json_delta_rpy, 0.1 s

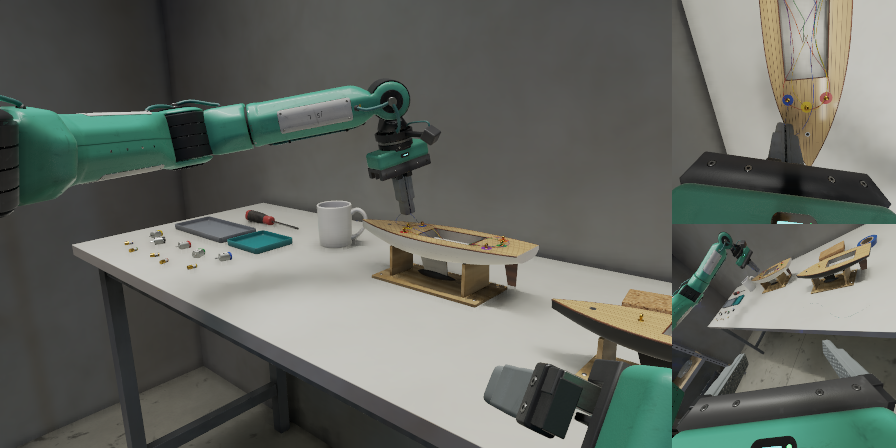R 608 -66 975, -2 90 -43, 89 -18 -42, 110. L 593 702 925, 17 9 -98, -86 -48 -19, 1. Camera 477 -300 1153, -2 97 -25, 100 1 -4

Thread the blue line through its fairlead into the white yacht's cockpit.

{"left": {"position": {"x": 0.3, "y": 0.4, "z": -0.6}, "rotation": {"roll": -1.1, "pitch": -1.0, "yaw": 0.0}, "grip": 0.04}}
